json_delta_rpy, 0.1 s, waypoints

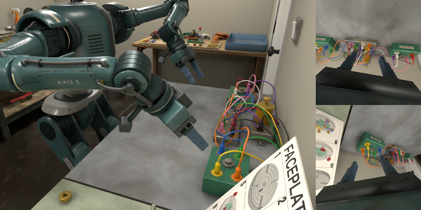R 563 -355 187, 45 44 -78, -70 71 0, 65. L 471 83 165, 61 -12 -79, 20 98 0, 65. Base. Camera 657 -809 484, -33 84 -44, 93 36 0

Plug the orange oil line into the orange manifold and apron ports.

{"done": true}
